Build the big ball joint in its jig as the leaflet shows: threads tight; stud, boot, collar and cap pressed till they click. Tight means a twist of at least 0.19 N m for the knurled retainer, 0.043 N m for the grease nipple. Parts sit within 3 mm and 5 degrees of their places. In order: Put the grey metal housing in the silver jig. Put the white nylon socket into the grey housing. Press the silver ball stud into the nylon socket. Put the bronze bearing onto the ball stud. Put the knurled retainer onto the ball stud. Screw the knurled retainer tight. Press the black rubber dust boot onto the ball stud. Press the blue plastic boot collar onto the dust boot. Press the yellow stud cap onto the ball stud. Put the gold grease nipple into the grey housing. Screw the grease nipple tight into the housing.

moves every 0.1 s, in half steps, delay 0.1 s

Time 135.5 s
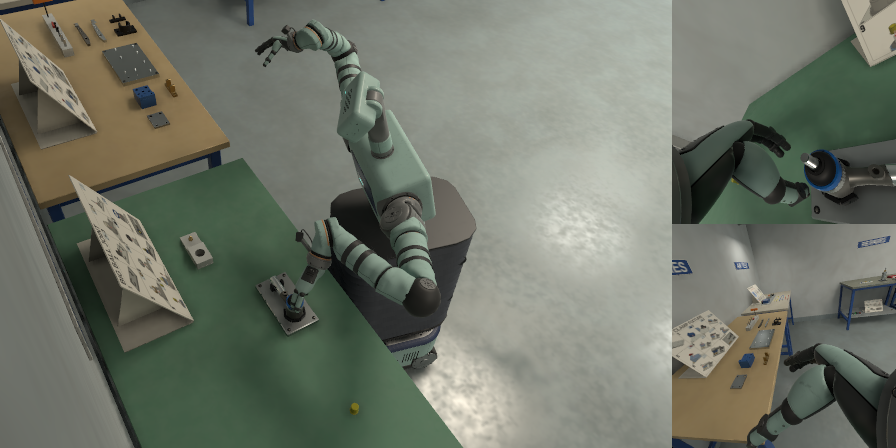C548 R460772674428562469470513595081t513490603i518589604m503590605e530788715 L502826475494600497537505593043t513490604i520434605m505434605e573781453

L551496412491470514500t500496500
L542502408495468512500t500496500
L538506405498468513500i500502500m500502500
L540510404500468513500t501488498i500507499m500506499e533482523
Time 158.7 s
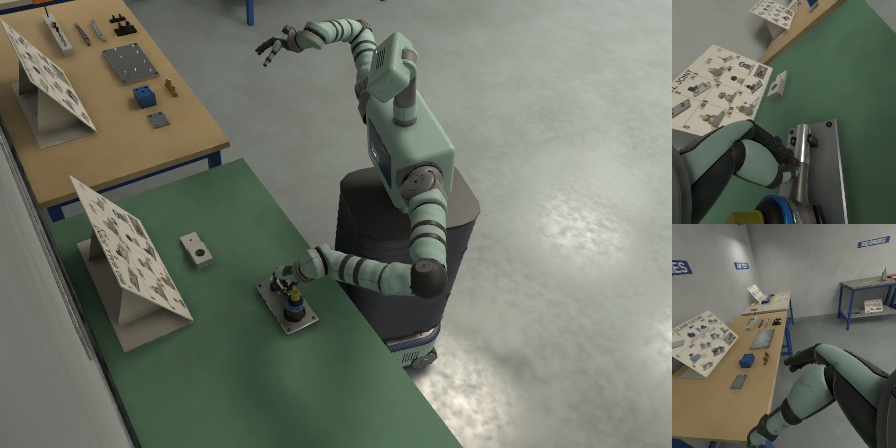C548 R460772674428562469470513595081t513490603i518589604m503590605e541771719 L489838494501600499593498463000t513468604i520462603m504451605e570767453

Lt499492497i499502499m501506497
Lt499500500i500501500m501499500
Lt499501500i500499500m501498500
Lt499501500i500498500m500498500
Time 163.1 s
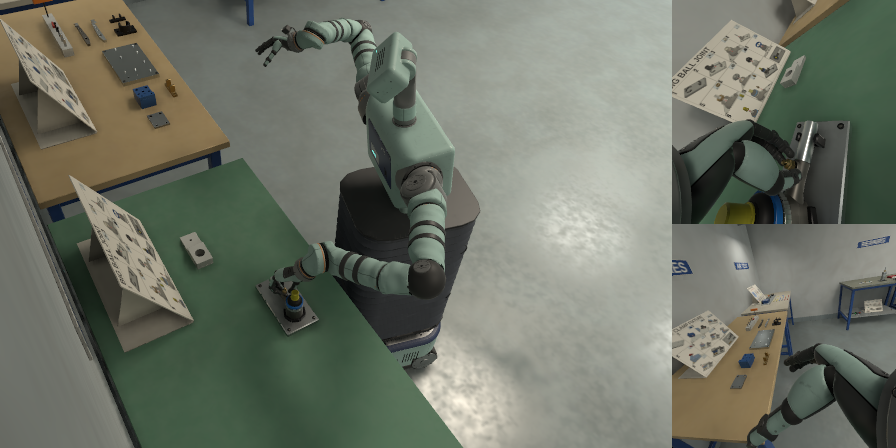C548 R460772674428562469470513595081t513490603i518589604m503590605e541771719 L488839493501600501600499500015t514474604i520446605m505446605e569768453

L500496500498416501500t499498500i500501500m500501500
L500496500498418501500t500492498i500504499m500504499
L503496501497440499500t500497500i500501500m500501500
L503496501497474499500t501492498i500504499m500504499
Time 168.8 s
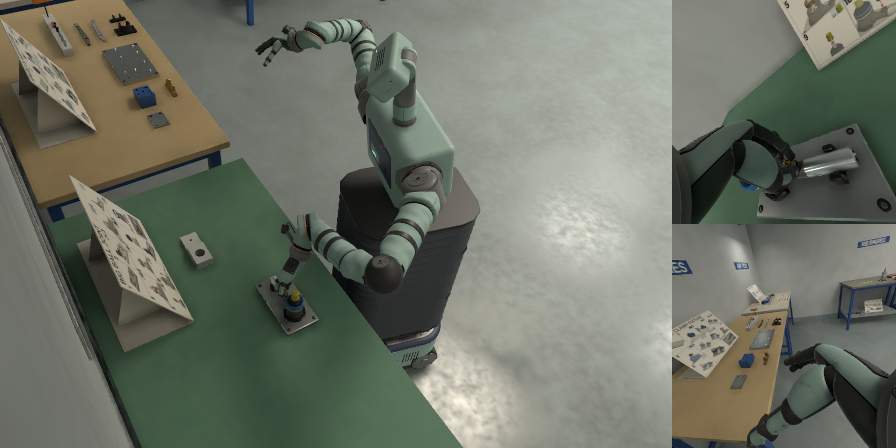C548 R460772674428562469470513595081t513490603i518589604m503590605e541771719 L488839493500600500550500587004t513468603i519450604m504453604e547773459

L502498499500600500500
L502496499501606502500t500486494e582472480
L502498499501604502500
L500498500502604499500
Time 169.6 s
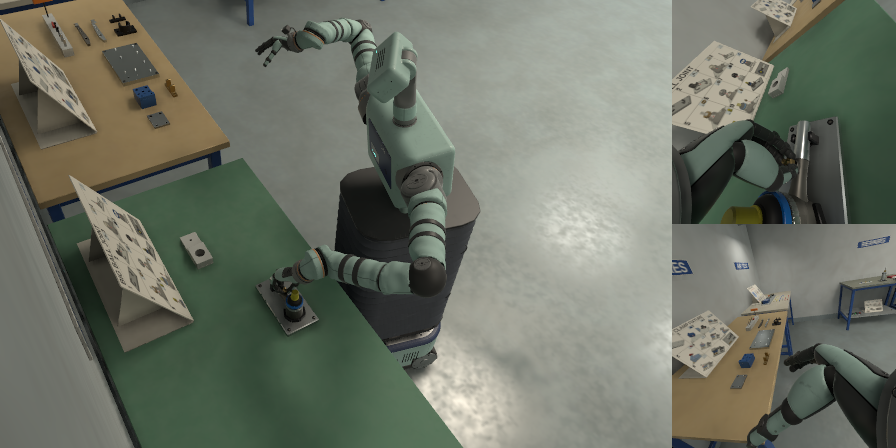C548 R460772674428562469470513595081t513490603i518589604m503590605e541771719 L489839493501600499594499465003t514467603i520450604m504453603e570766454

Lt499492497i499504499m500503499
Lt500498500i500501500m500501500
Lt500501500i500499500m500499500
Lt500501500i500498500m500498500
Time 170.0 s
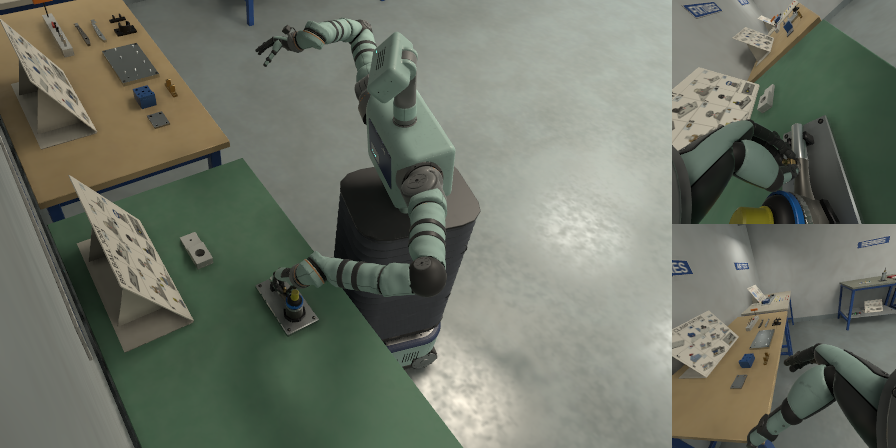C548 R460771674428562469470513595081t513490603i518589604m503590605e541771719 L489839493500600500587500451004t514468603i520450605m504453604e569765454

Lt500501499i500497500m500497500
Lt499501499i500497500m500497500
L503498501t499502499m500496500
Li500499500
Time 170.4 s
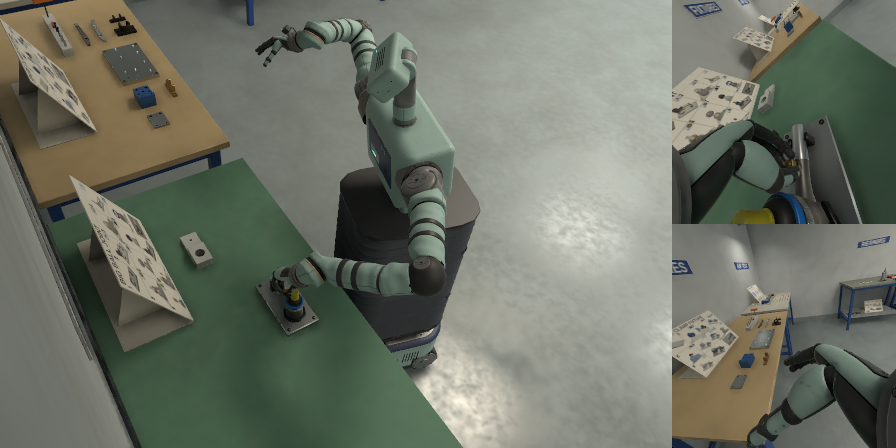C548 R460772674428562469470513595081t513490603i518589604m503590605e541771719 L488839493500600500587500451010t515471603i520447605m504450604e569765454

L503498501500498500500i500501500m500499500
L503498501499472498500t500503501i500499500m500498501
L503498501499440498500t499504501m501497501
L503498501500422500500i500498500
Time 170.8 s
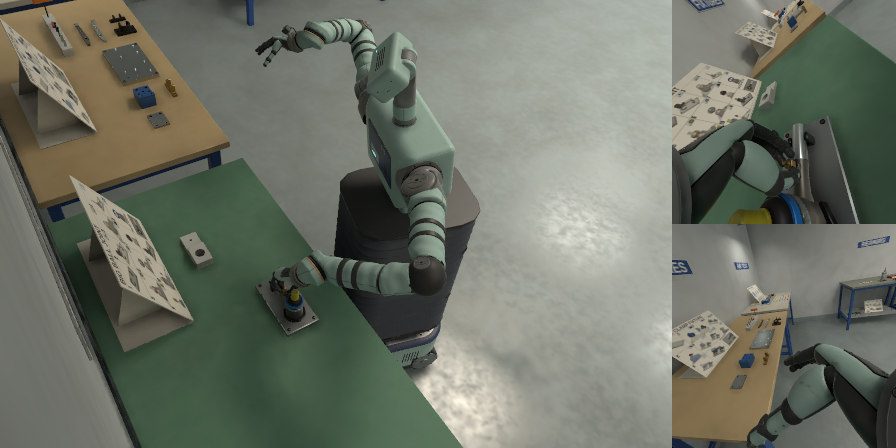C548 R460772674428562469470513595081t513490603i518589604m503590605e541771719 L489839493501600500591499459013t514473603i520447605m504448604e569765454

L502496499500410500500t499503501i500498501m501498501
L500496500499400503500
L498496501499396503500e436526511
L498496501498396501500
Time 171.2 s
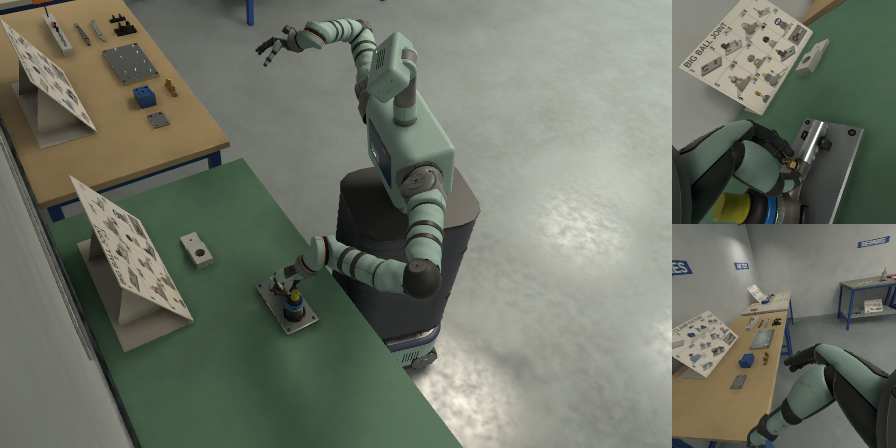C548 R460771674428562469470513595081t513490603i518589604m503590605e541771719 L489839493501600501597499524020t513477604i520444605m506444605e566769454

L501496502497396499500t500495499i500503499m500503499
L503496501497410499500t500498500i500502500m500502500
L503496501496450500500t500494499i500504499m500503499
Lt501489497i499506498m499505498
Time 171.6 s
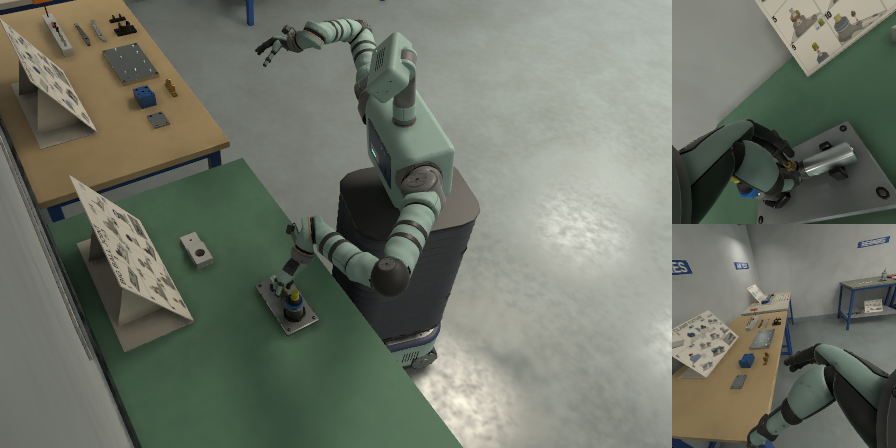C548 R460772674428562469470513595081t513490603i518589604m503590605e541771719 L488839493499600501554499584016t513475604i520446605m506446605e549773458

L504498500499498498500t500502500i500499500m500499500
Lt500499500i500501500m500501500
Lt501493498i500503499m500503499
Lt501485495i499508498m500507498
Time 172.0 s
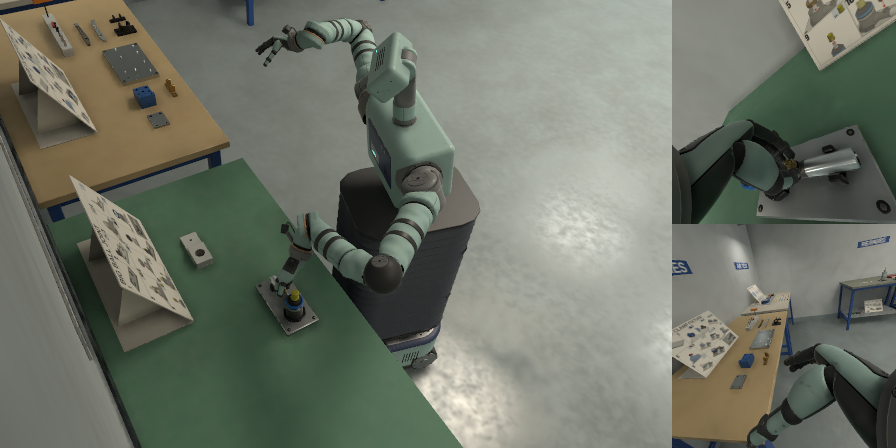C548 R460772674428562469470513595081t513490603i518589604m503590605e541771719 L488839493499600500548500588012t513473603i520448605m505448604e546773459

hold
L502498499500514500500t501488496i499505499
L501498497500552500500i499505498e543496482
L502498499502586499500t503488496
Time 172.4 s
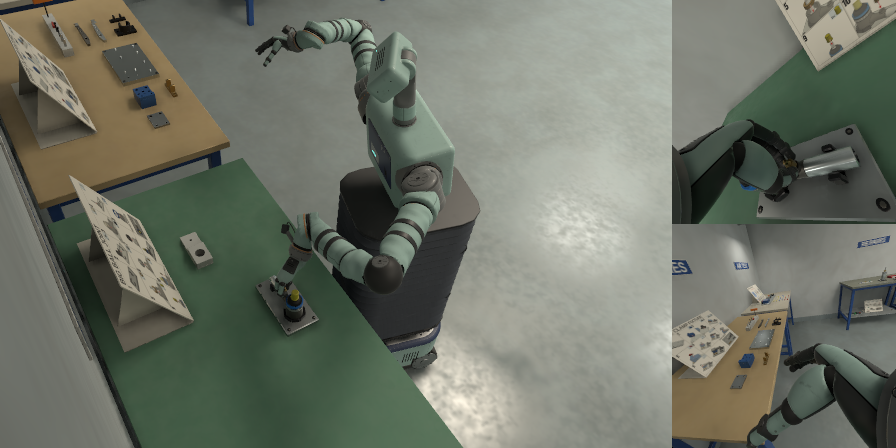C548 R460772674428562469470513595081t513490603i518589604m503590605e541771719 L488839493500600500552500585005t512469603i520451604m505452603e547773459

L502498499502602499500t503486495i499508498m499505499
L502498499500606500500m499505498
L503498501501604502500t502486495
L501498502503602501500i498510497m500505498
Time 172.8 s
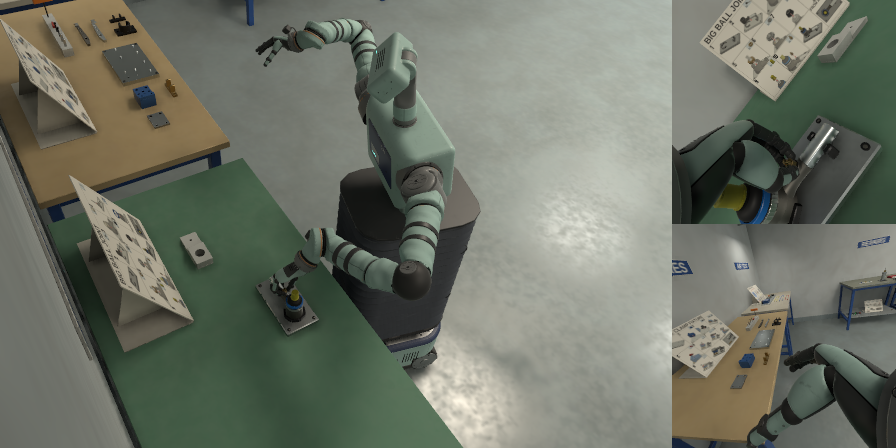C548 R461771674428562469470513595081t513490603i518589604m503590605e541771719 L488839493501600499595499530004t513469603i520450605m505453603e564770454

L501498502503592501500
L501498502501582502500
L501496502501558502500t500486495m500505498e494488501
L499496503501528502500t499487495
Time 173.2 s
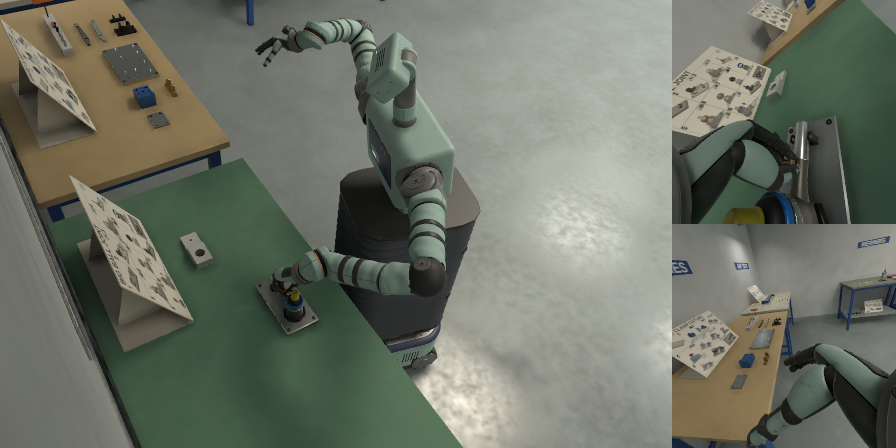C548 R460771674428562469470512595081t513490603i518589604m503590605e541771719 L489839493501600499592499461002t515468603i519451605m504454603e569766454

L499496503501508502500t499494498i499504498m500502499
Lt500499500i500499500m500499500
L501496502500498500500t500501500m500498500
Li500498500m500497500
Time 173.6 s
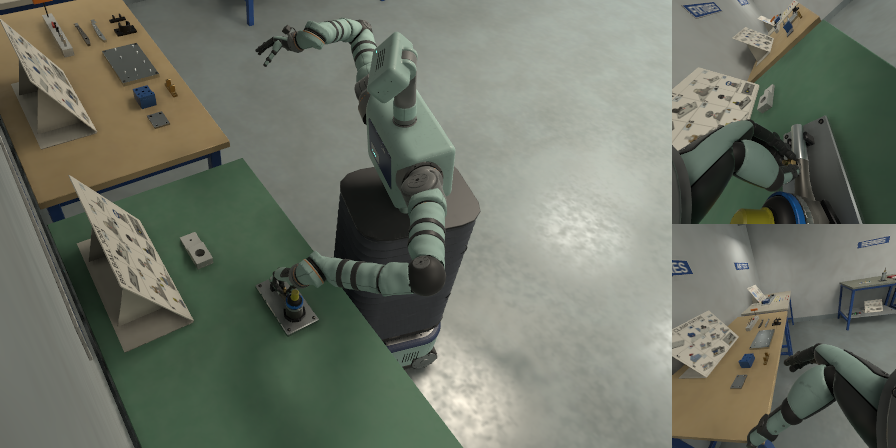C548 R460771674428562469470512595081t513490603i518589604m503590605e541771719 L488839493500600500587500450004t515469604i519451605m504454603e569765454

Lt499501499i500498500m500497500
Lt499502499i500496500m500496500
Lt500503499m500495500
L503498501t500503500
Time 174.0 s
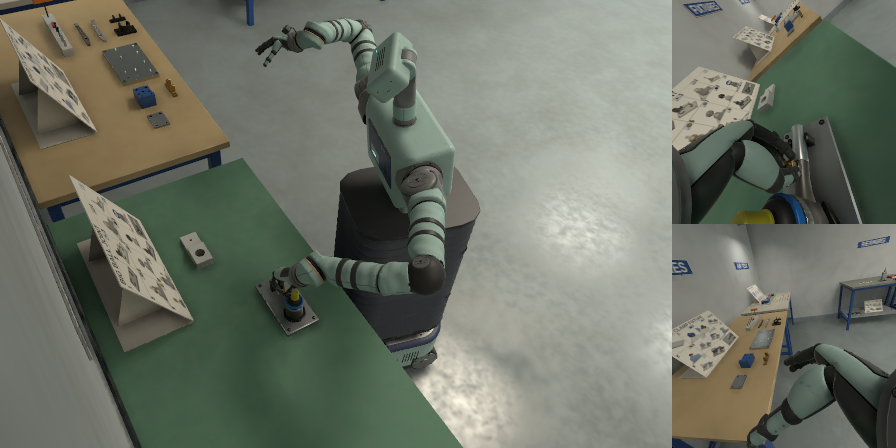C548 R460772674428562469470513595081t513490603i518589604m503590605e541771719 L488839493500600500587500451009t515472603i520448605m504451603e569765454

L503500501499480498500i500498500
L503500501499446498500t499502501i500498500m501498501
L503498501500426500500t499502501m501498502e502518499
L503496501501412502500t498502501m501498502
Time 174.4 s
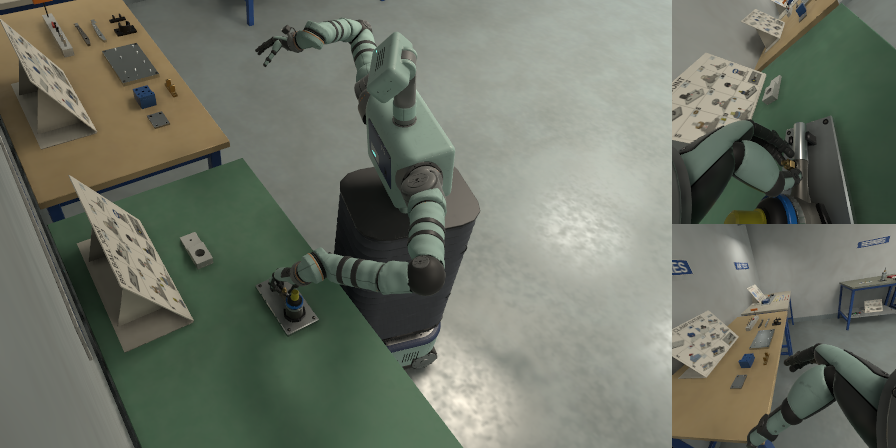C548 R460772674428562469470513595081t513490603i518589604m503590605e541771719 L488839493501600500595498469016t515475603i520445605m504447603e569765454

L500496500499400503500t499502501m500498501
L497494499498396501500m500499500
L500496500498396501500t500499500i500502500m500502500
L501496502498396501500t500495499m500502499
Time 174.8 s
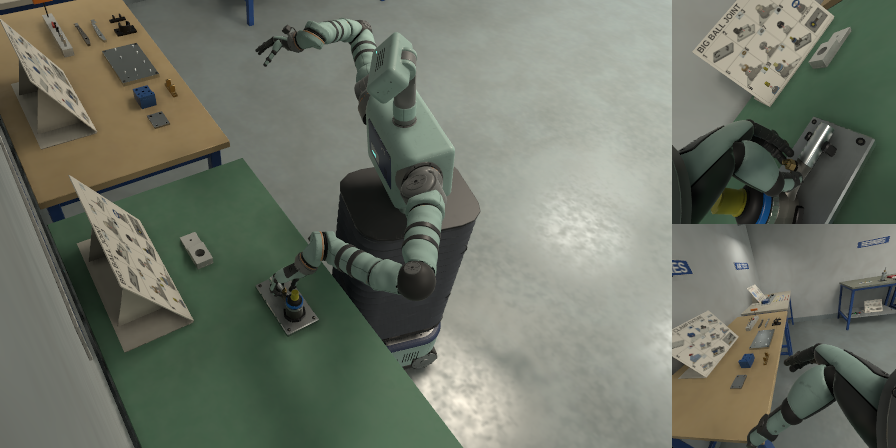C548 R460771674428562469470513595081t513490603i518589604m503590605e541771719 L488839493501600501592499540020t513477605i520444605m505444605e562771454

L503496501497404499500t500498500m500502500
L503496501495442498500t500495499i500502499m500502499
Lt501490497i500505498m500505498
L502498499499496498500t500501500i501500500m500500501
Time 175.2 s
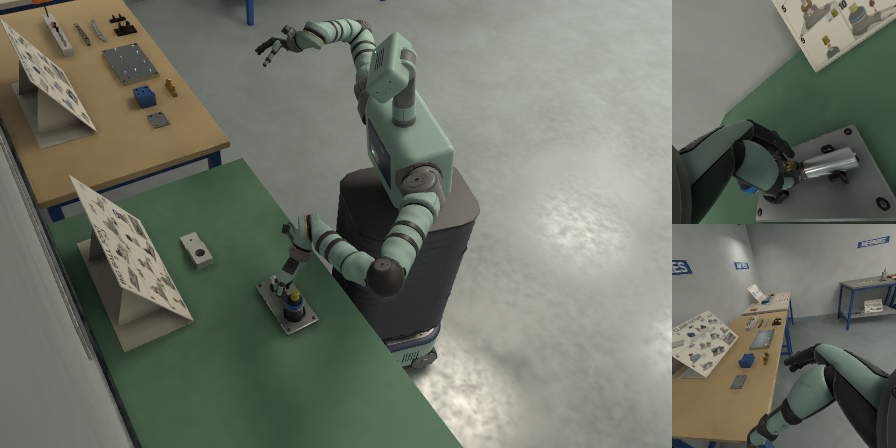C548 R460772674428562469470513595081t513490603i518589604m503590605e541771719 L488839493499600500550500587015t513474604i520446605m505447605e547774459

Li500500501m500500501
L504498498500500500500i500501501m500502501
Li500503500m500504500
Li500505500m500505500
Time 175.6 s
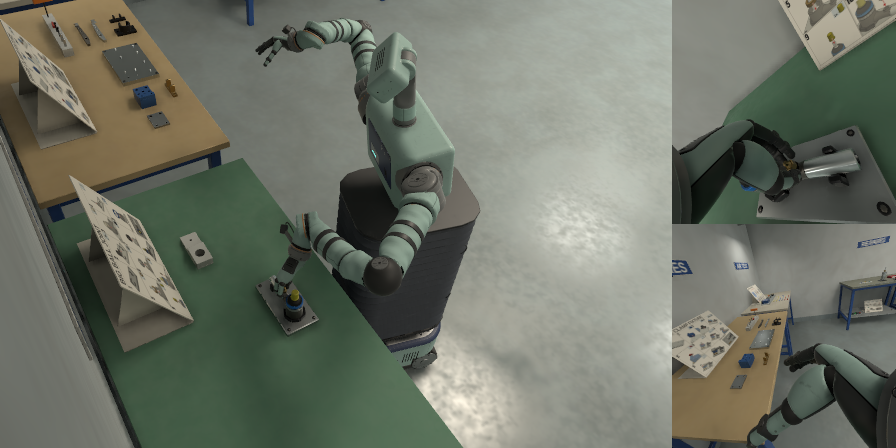C548 R460772674428562469470513595081t513490603i518589604m503590605e541771719 L488839493500600500548500588013t513474604i520448605m505448605e546774459

L502496499i500504500m500504500
Li500504500m500505500
Li500501500m500501500
Lt500495499i499502499m500502498
Lt501488497i499505498m500505497
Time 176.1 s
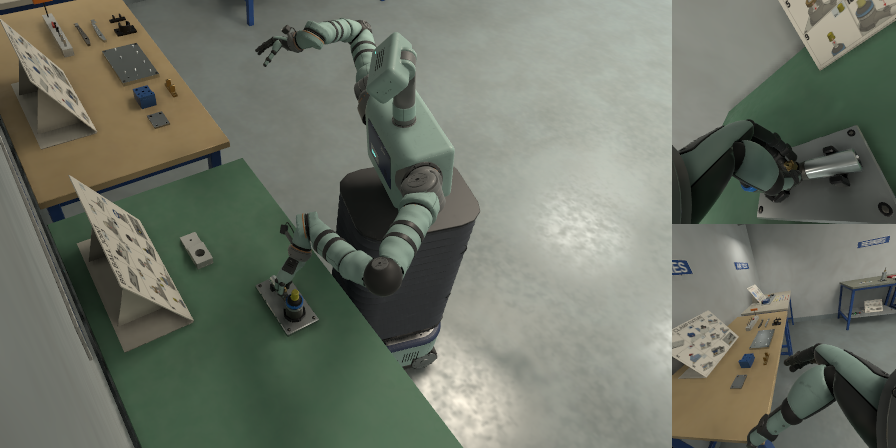C548 R460772674428562469470513595081t513490603i518589604m503590605e541771719 L488839493500600500548500588008t513473604i520452605m505453605e547774459

Lt501485495i498507497m499507496
L503498501500508500500
L503498501500544500500t501486495i498508497m499508496
L502498499500582500500e568494475
L502498499500600500500t502485495i499510496
